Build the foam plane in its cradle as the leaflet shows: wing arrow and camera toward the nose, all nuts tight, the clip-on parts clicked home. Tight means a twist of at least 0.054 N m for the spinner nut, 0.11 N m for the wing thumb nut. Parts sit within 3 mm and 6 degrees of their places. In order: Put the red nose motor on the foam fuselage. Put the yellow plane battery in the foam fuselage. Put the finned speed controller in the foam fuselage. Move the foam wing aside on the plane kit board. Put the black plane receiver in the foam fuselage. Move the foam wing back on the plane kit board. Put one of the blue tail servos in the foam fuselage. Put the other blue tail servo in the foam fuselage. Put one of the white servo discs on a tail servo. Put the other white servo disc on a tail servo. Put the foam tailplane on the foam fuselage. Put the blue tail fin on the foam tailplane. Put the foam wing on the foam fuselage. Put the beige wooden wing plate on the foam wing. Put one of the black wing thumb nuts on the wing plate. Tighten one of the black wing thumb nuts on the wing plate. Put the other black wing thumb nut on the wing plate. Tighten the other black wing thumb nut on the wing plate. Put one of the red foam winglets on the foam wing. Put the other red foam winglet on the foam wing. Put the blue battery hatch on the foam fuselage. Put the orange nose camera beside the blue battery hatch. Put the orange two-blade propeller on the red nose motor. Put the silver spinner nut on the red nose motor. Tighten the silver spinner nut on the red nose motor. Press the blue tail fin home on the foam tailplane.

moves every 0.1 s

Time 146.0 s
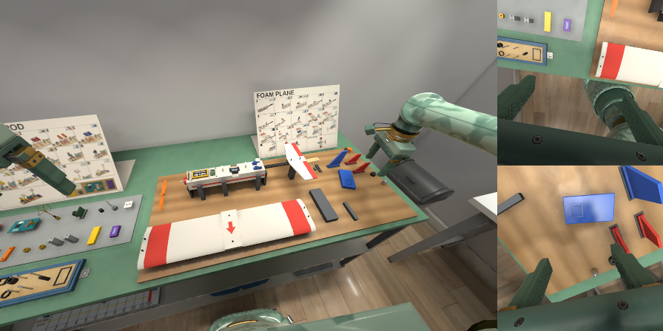C546 R612610354501600501503499600077e621545280 L402562292501600500599499514110e360524237 E492546

B502459566
B501460565
B501465557
B500473544
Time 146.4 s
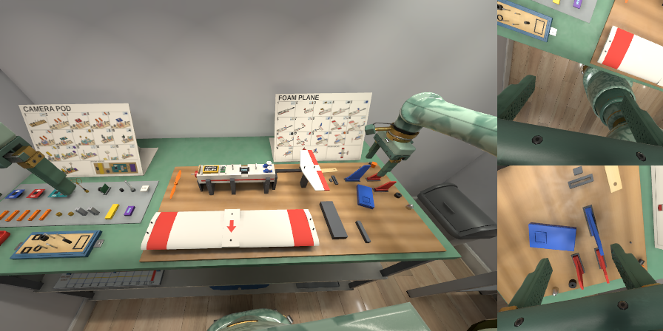C546 R611611354501600501503499600077e621545280 L402562292501600500599499514110e360524236 E492546

B500483527
hold
hold
hold
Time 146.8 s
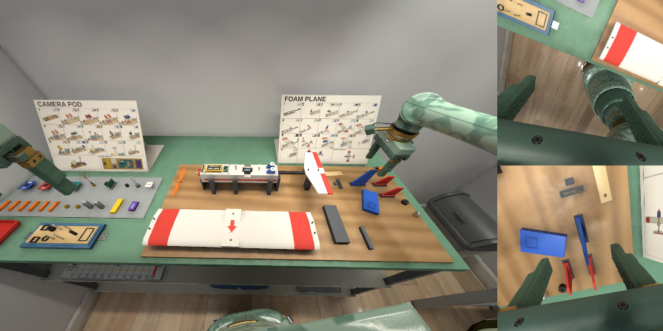C546 R612610354501600500503500600077e622545282 L402563292501600500599499514110e362524233 E492546

hold
hold
hold
hold
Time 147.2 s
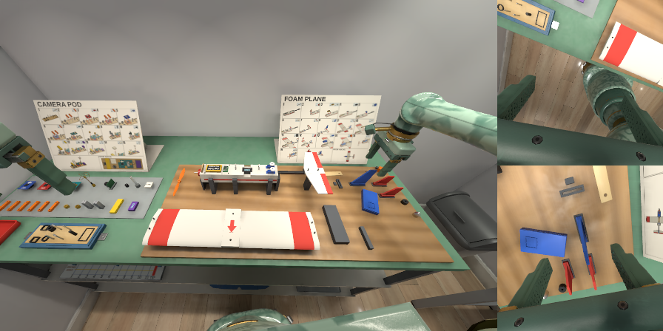C546 R612610354501600501503499600077e621545282 L402563292501600500599499514110e362524233 E492546

R500500500500500500460
R501501501500500500460
R502504503499499500460
R502507504499499500484
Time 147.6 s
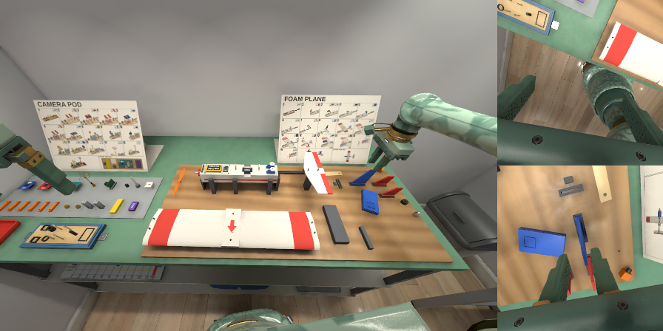C546 R612612355501600500502500600022e621546283 L402562292501600500599499514110e362524234 E492546

R502510503
R501514501
R501519500
R500522500500500500500
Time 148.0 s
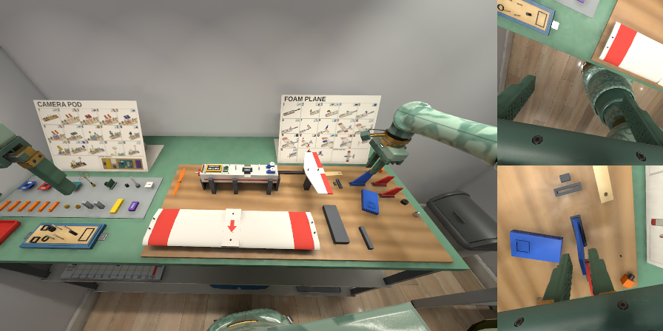C546 R613619355501600499502501600022e619548285 L402562292501600500599499514110e362524234 E492546

R500524500
R500524500
R500524500
R500522499
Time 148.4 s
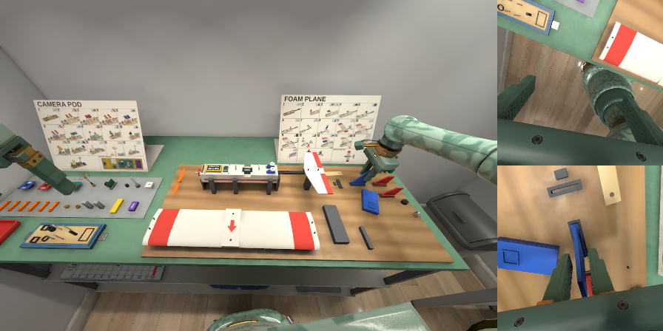C546 R613629355501600499502501600022e617552287 L402562292501600500599499514110e362524234 E492546

R500514499
hold
hold
hold
hold
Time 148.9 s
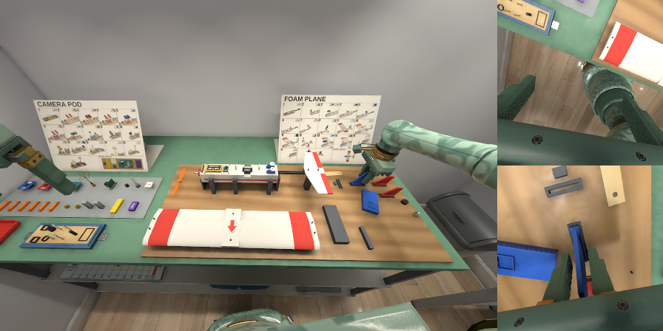C546 R613632355501600499502501600022e617554287 L402563292501600500599499514110e362524234 E492546

R500500500500500500478
hold
hold
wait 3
R500497500
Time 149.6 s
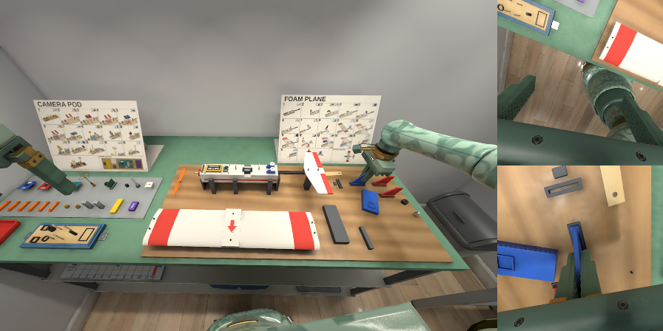C546 R613632355501600499502501600004e617554287 L402563292501600500599499514110e362524234 E492546

R499493500
R495486499
R489479498
R479472498
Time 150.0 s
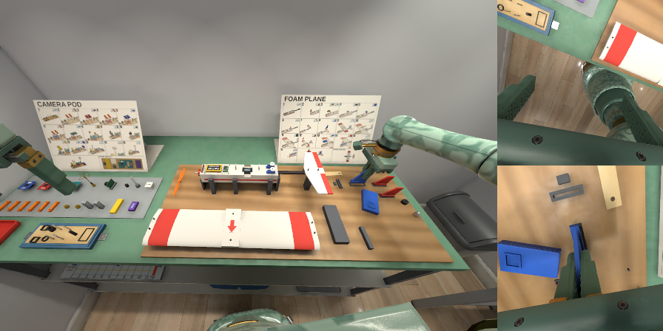C546 R610626355501600500502500600004e618552286 L402562292501600500599499514110e362524234 E492546

R469467497
R460466496
R454467495e496485508
R450467495499499501500
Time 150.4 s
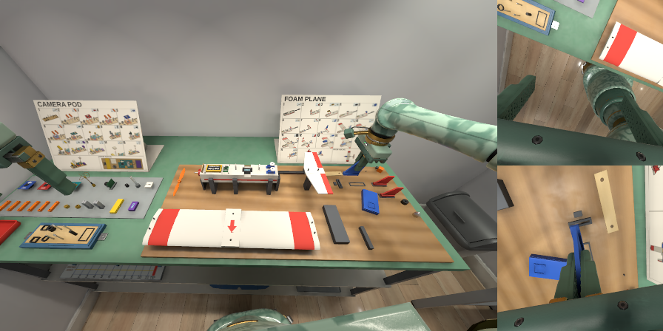C546 R595613354501600500502500600004e618546287 L402562292501600500599499514110e362524234 E492546

R448468495
R448472495
R447476495
R451483496
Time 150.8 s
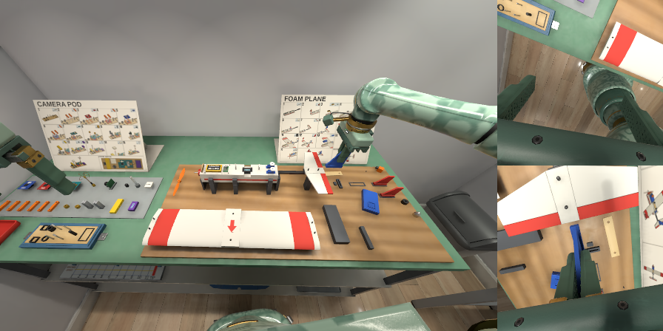C546 R573600352501600500501500600004e613541293 L402562292501600500599499514110e362524234 E492546

R458488496
R469493497
R479496498
R490499498
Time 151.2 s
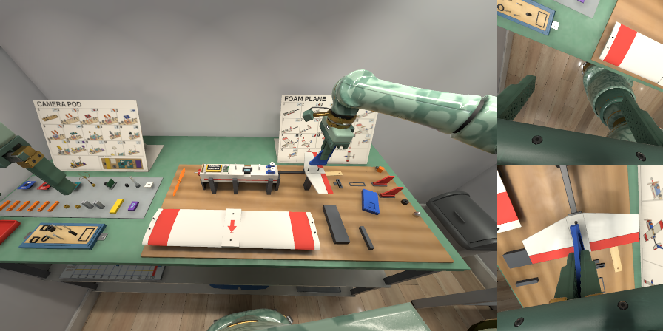C546 R559597351501600499501501600004e607539298 L402562292501600500599499514110e362524234 E492546

hold
hold
hold
hold
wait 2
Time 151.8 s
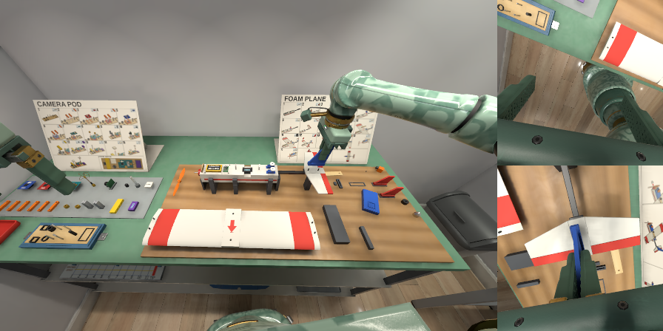C546 R558597351500600499501501600004e607539298 L402562292501600500599499514110e362524233 E492546

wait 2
R501503501
R501506501
R500509501
R500511500
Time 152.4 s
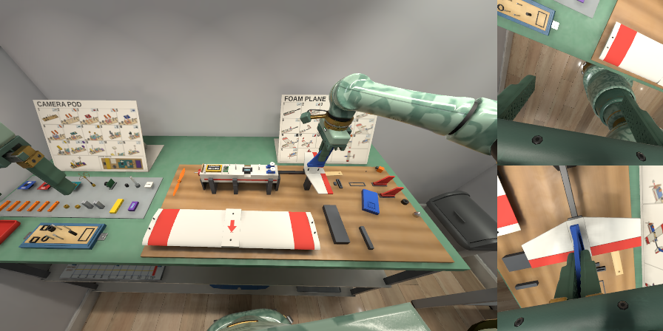C546 R558599351500600499501501600004e607540298 L402562292501600500599499514110e362524233 E492546

R500511500
R501509500
R500508500
R500507499
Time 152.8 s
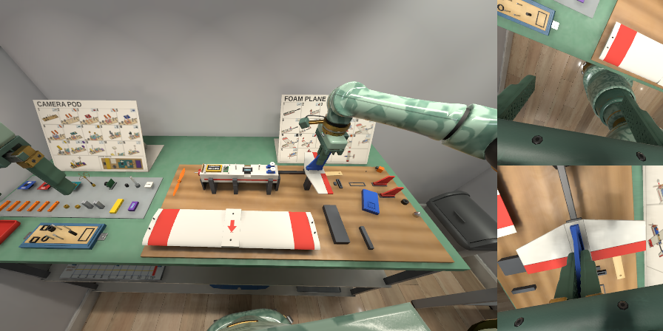C546 R559604351500600499501501600004e607543298 L402562292501600500599499514110e362524233 E492546

R500505499
hold
hold
hold
R500504500
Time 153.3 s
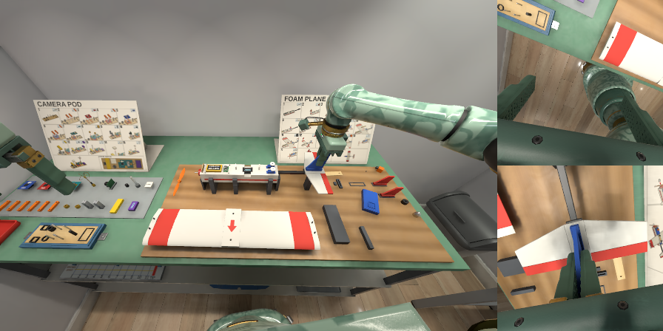C546 R559605352501600500501500600004e607543299 L402562292501600500599499514110e362524234 E492546

R500506500
R500509500
R500511500
hold
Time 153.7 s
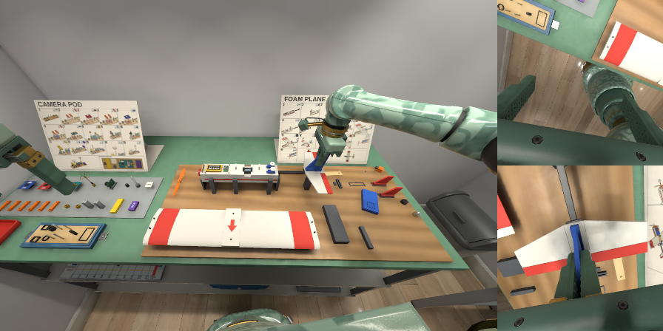C546 R559605352501600500501500600004e607543299 L402562292501600500599499514110e362524234 E492546

hold
R501506500
R501501499
R500498499
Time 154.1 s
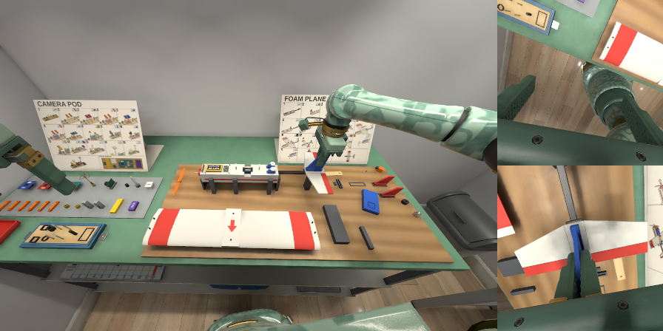C546 R559605351501600500501500600004e607543298 L402562292501600500599499514110e362524233 E492546

R500496500
hold
hold
R501498499
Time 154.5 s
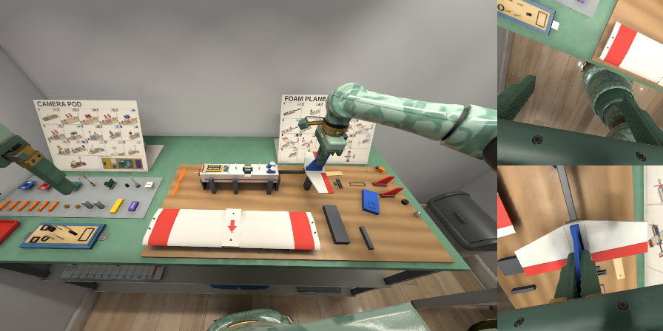C546 R559604351501600499501501600004e607543299 L402562292501600500599499514110e362524233 E492546

hold
hold
hold
R501500500
R501501500
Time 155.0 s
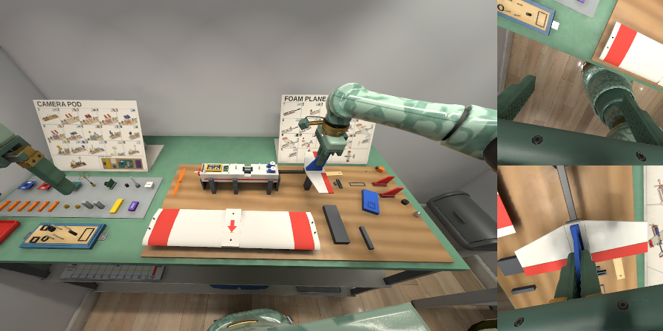C546 R559604351501600499501501600004e607543299 L402562292501600500599499514110e362524233 E492546

R500502499
R500502499
hold
hold
R501500500500500500540
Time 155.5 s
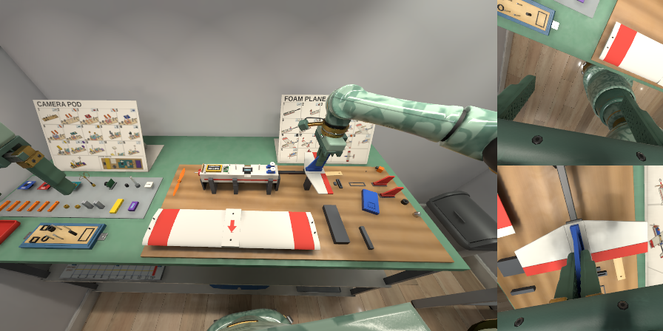C546 R558605351501600500501500600004e607543299 L402562292501600500599499514110e362524233 E492546

R501500500500500500540
R500500499500500501537
hold
R500500499500500500500
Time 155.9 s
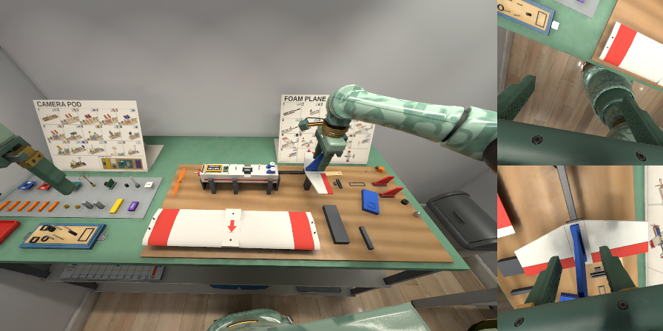C546 R559605351500600500501500600050e607543298 L402562292501600500599499514110e362524233 E492546

R500500500
R499498500
R497493498500498500500
R494487496500496500500
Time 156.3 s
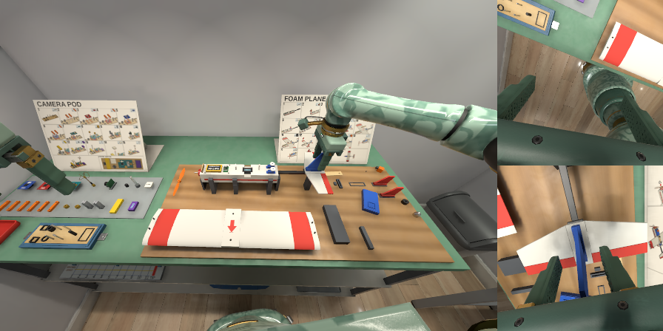C546 R558603351501600499499501600050e607543299 L402562292501600500599499514110e362524233 E492546

R487481493500492500500
R478480489500486500500
R468486484500480500500e488491509
R460495480500475500500
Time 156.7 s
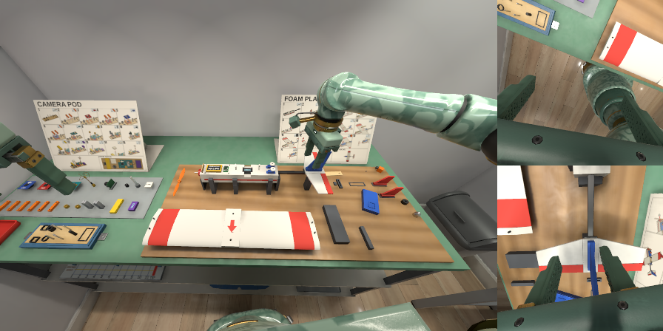C546 R547597346501600500476500597050e604539301 L402562292501600500599499514110e362524234 E492546

R453507477500471500500
R449517474499468500500
R448522473499467501500
R447523474500467501500
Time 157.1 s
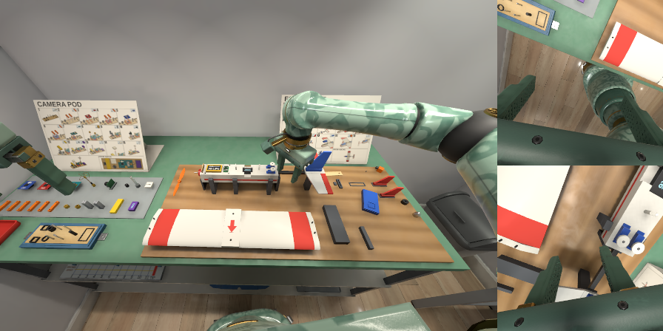C546 R526604336501600499435501576050e593543307 L402563292501600500599499514110e362524233 E492546

R447523474500467501500
R447523473500467501500
R447523474500467501500
R448523474501468501500
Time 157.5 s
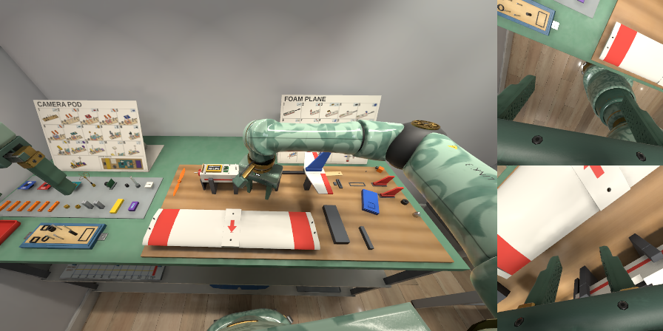C546 R503614325501600499407501536050e576552313 L402562292501600500599499514110e362524234 E492546

R454520477501471501500
R461517480500475501500
R472512486500482501500
R482508491501489501500
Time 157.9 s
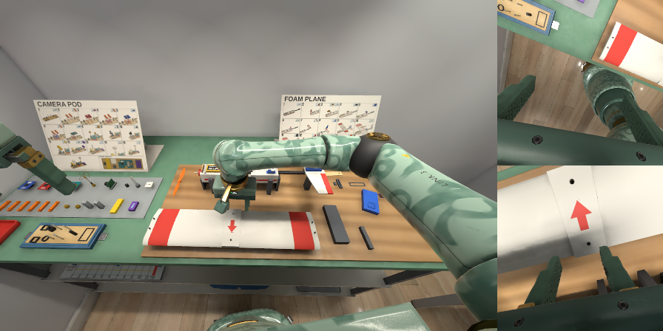C546 R488621317500600499400500504050e561560314 L402563292501600500599499514110e362524234 E492546

R492504496501495500500
R498501499500498500500
hold
hold
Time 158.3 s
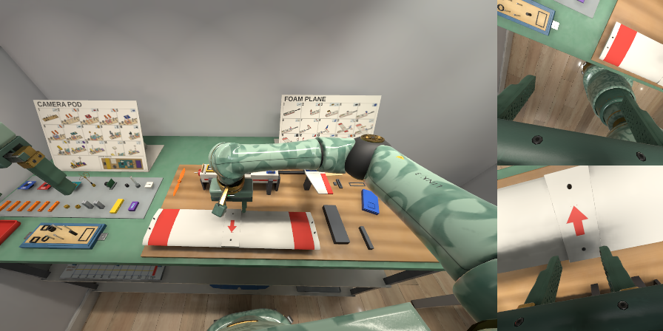C546 R487621317500600499400500501050e558561314 L402563292501600500599499514110e362524234 E492546

R500501500500501500509
R499502500
R498505500
R497508500
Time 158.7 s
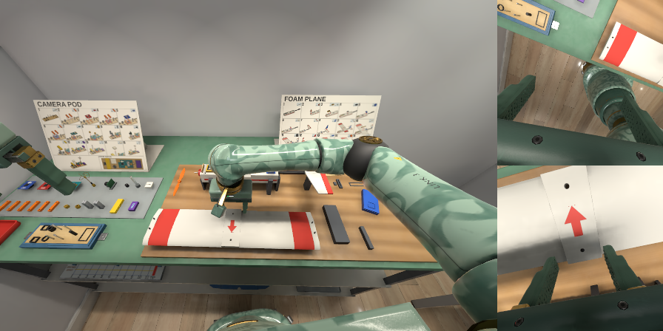C546 R486623317501600499400501502059e558561313 L402563292501600500599499514110e362524234 E492546

R498510499
R499511499
R500513500
R500513500
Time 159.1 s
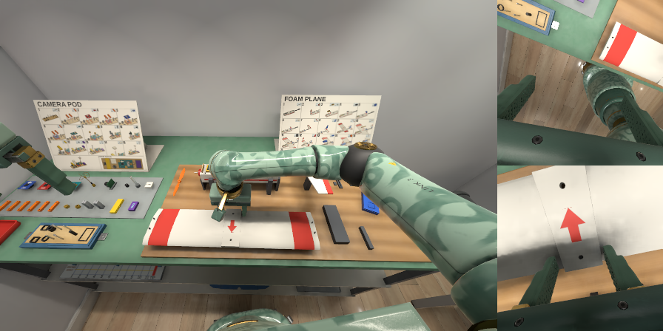C546 R486628317501600499400501502059e557565312 L402563292501600500599499514110e362524234 E492546

R500508499
hold
hold
R500500500501501501497
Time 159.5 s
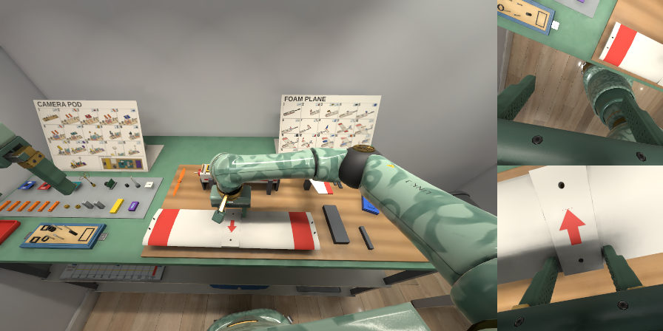C546 R485630317501600499400501502059e557566312 L402563292501600500599499514110e362524234 E492546

hold
R500500500500500500497
hold
R500500500500500500497
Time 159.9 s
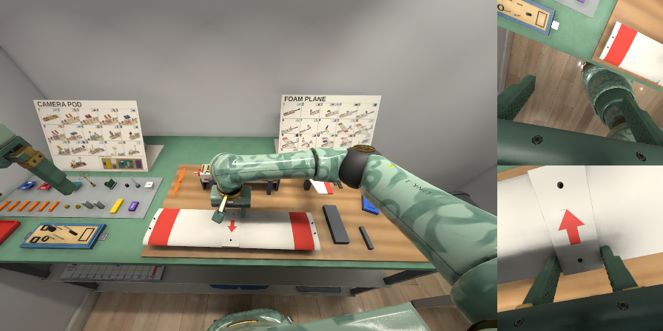C546 R485630317500600499400501502051e557566312 L402563292501600500599499514110e362524234 E492546

hold
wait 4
R500498499
R500496500
R501493500
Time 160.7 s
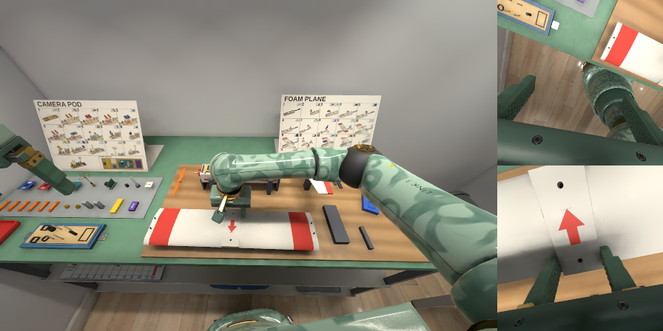C546 R485629317500600500400500502051e557566312 L402563292501600500599499514110e362524233 E492546

R501490501500502500500
R502486502500504500500
R503482504500506500500
R505477507500508500500
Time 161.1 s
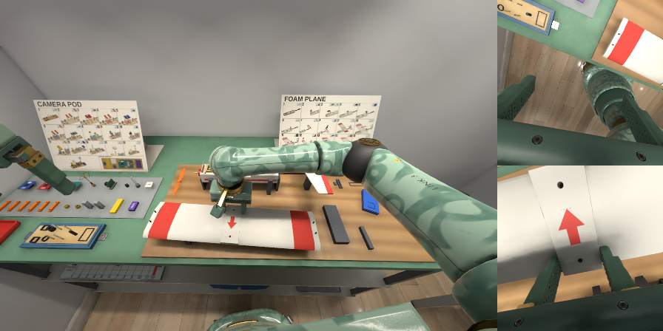C546 R486623318500600500400500508051e558562313 L402563292501600500599499514110e362524233 E492546

R506474509500511500500
R507471510499513500497
R508470512499516500496
R509471515500519500508
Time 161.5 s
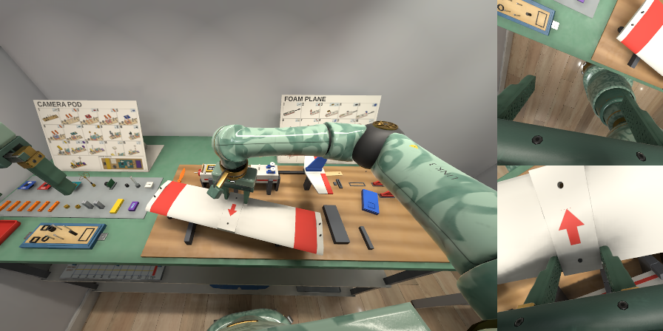C546 R489612322500600499404500527051e561553315 L402563292501600500599499514110e362524234 E492546

R510474516500520500500
R511477517500521500500
R512480518499522499500
R511485518499523499500
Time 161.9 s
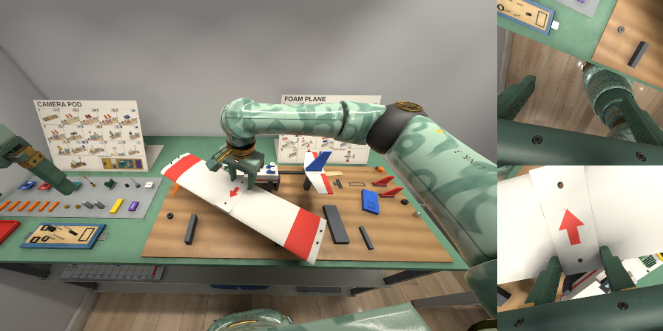C546 R493602330500600499417500555050e564544316 L402563292501600500599499514110e362524234 E492546

R511489518500523500500
R511492517500522500500
R512494518500522500500
R512497518500523500500
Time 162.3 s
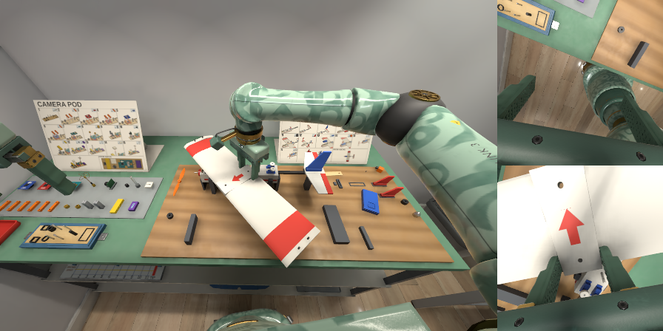C546 R498598337500600499440501580050e567539316 L402563292501600500599499514110e362524234 E492546

R511498518500523500500
R511499517500522500500
R511501517500521500500
R510501516500520500500
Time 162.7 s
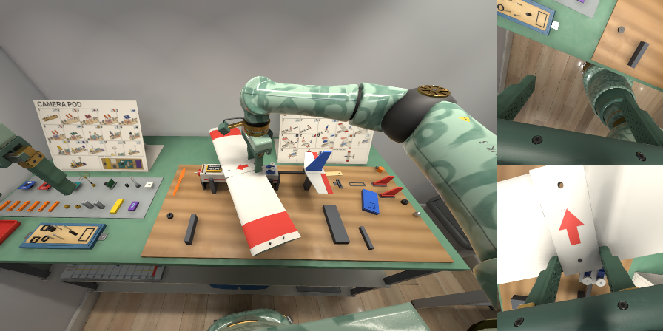C546 R503598345500600499469501595050e569538315 L402563292501600500599499514110e362524234 E492546

R509502514500518500500
R508502512500515500500
R506502510500513500508
R505502508501510500500
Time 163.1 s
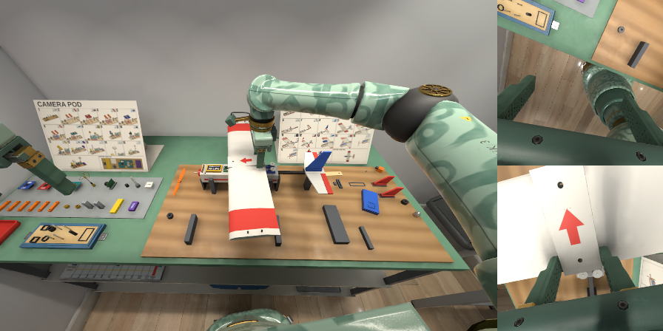C546 R506599350499600499492501600049e569537315 L402563292501600500599499514110e362524233 E492546

R504502506501508500500
R503502504500506500500
R502502502
R501502500500501500500
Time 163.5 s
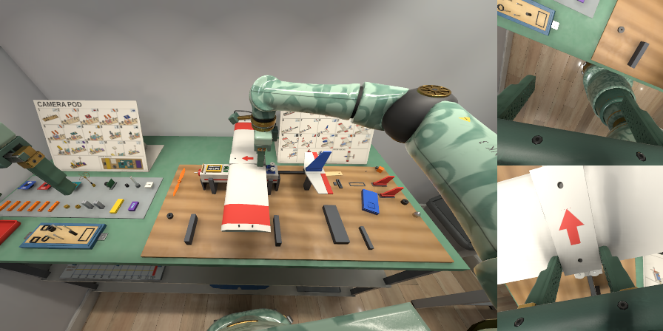C546 R507600352499600499501501600049e569538315 L402563292501600500599499514110e362524234 E492546

hold
hold
hold
R500502500501500501500
R500505500
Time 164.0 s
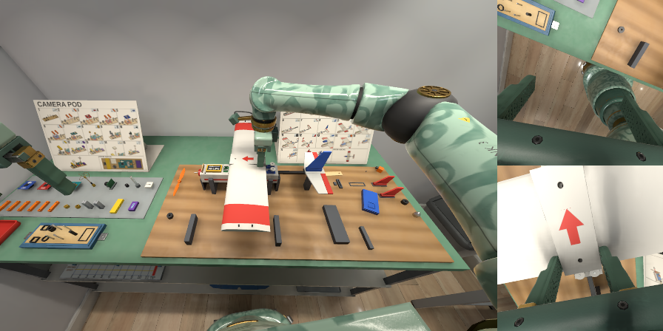C546 R508601353499600500501500600049e570538315 L402563292501600500599499514110e362524233 E492546

R500508499
R500509499500500501500
R500509500
R500507500
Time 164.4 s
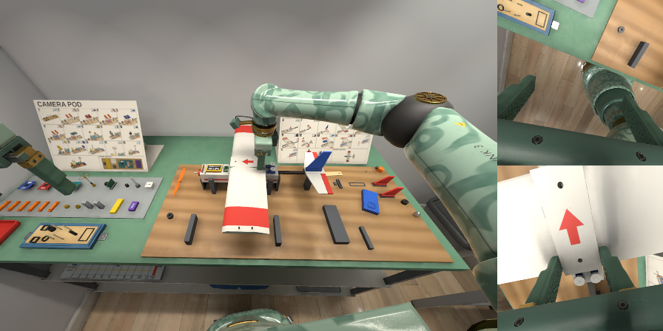C546 R508605353498600500501500600049e570541315 L402563292501600500599499514110e362524233 E492546

R500505499
hold
hold
R500499500
hold
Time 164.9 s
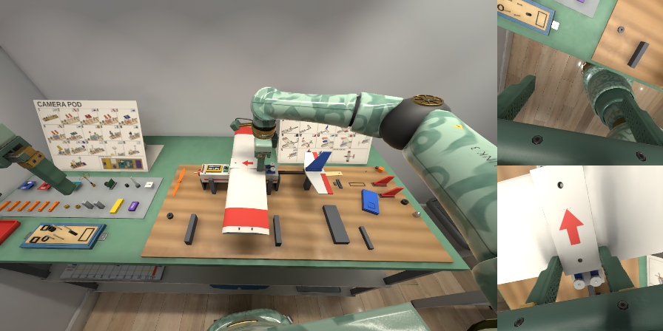C546 R508606353498600500501500600048e570542315 L402563292501600500599499514110e362524233 E492546

hold
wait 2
R500501499
R500503499
R500506499
